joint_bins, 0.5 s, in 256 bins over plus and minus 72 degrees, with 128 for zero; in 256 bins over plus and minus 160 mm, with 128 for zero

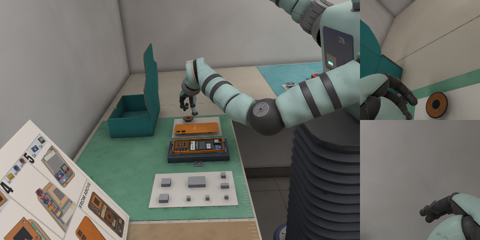R joints 124 76 -68 131 -139 77 -64, 466 -47 449, 40 75 -52, 91 -37 17, 81, tips 13 -10 103, 18 89 104, 3 90 105. L joints 71 8 -43 71 71 -82 27, 553 -123 47, -3 0 -100, -55 83 2, 29, tips 13 -11 91, 13 -68 92, 5 -37 61. Torso joints 194. Camera 514 847 480, 7 -90 -42, -100 -4 -8

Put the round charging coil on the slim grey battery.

128 128 128 128 128 128 128 255 128 128 128 128 128 128 128 128 128 131 119 124 116 115 137 136 98 128 128 128 128 128 128 128 128 128 128
